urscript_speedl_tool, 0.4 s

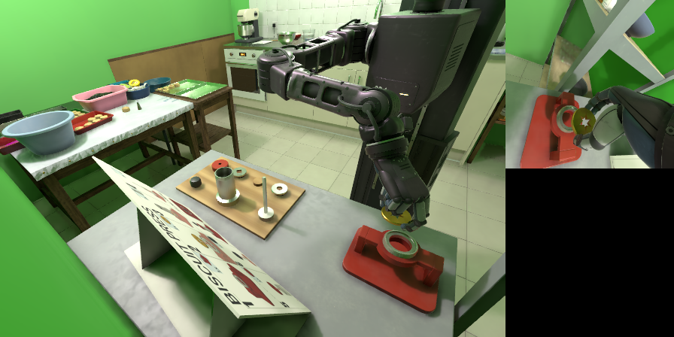R 248 342 305, 0 100 1, 33 1 -94, 43, tips 13 10 105, 20 66 105, 5 66 105, -8 35 47, -19 35 42. Base. Camera 1327, -4 58 81, 100 7 0

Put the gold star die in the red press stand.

speedl(in_tool([0.019, 0.038, 0.026, -0.01, 0.00, -0.04]), a=5)
rq_move(166)
set_thumb([0.000, 0.000, 0.000])
set_index([0.000, 0.000, 0.000])
set_middle([0.000, 0.000, 0.000])
set_ring([0.000, 0.000, 0.000])
set_little([0.000, 0.000, 0.000])
set_base([0.000, 0.000, 0.000])
